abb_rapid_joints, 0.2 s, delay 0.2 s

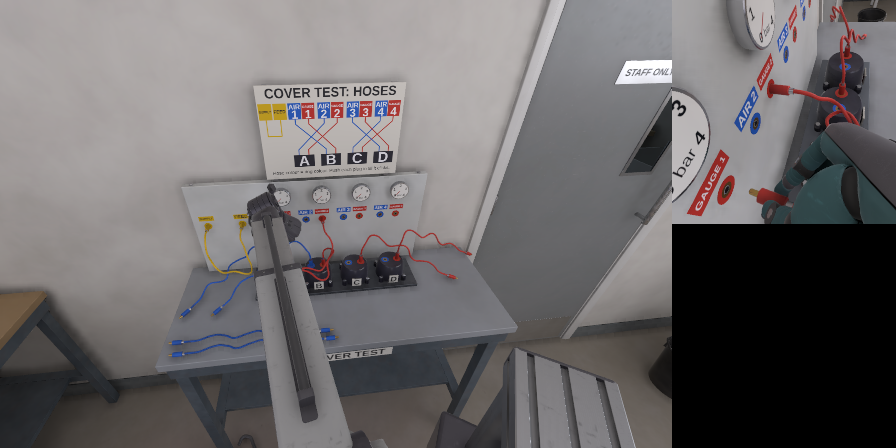R joints 47 95 152 156 68 -56, 522 -596 1075, 62 -35 -71, -76 -50 -42, 0, tips 19 40 122, 16 62 122, 7 33 70, -7 29 64, -17 30 64. Torso joints 699. Base. Head -64 35. Camera -9 90 1696, 35 -74 -58, -90 -43 0
MoveAbsJ [46.8,95.0,152.2,156.4,68.2,-55.8], vmax, fine, tool0;
g_MoveTo 0.0;
Set_thumb [19.1,40.1,122.0];
Set_index [16.3,62.1,122.2];
Set_middle [6.8,32.7,69.9];
Set_ring [-7.4,28.7,63.7];
Set_little [-17.4,29.6,63.5];
Set_torso [698.8];
Set_base [0.0,0.0,0.0];
Set_head [-64.3,35.2];

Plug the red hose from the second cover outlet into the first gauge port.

MoveAbsJ [47.2,94.9,155.6,157.2,65.8,-57.9], vmax, fine, tool0;
Set_thumb [20.4,57.2,114.0];
Set_index [18.1,44.9,117.0];
Set_middle [6.7,32.7,69.8];
Set_ring [-8.1,28.5,62.9];
Set_little [-15.2,29.6,63.9];
Set_base [0.1,-0.1,0.0];
